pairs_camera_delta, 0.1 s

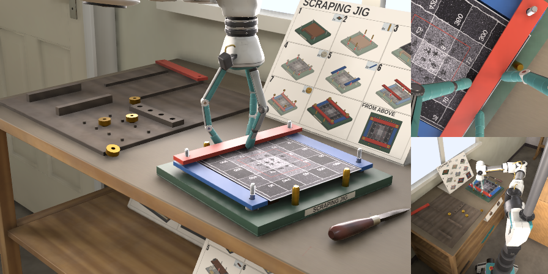R 70 5 1256, 2 95 32, -60 -24 76, 58, tips 0 -20 201, 37 22 200, -37 22 200. Base. Camera 508, 0 -93 -36

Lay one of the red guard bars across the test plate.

position x=+0 y=+0 z=-1 rotation rx=-0.1 ry=+0.0 rz=+0.1 thumb thumb_x=+0 thumb_y=-6 thumb_z=-1 index index_x=+0 index_y=-4 index_z=+0 middle middle_x=+1 middle_y=-4 middle_z=+0 | base forward=+0 left=+0 turn_left=+0.0
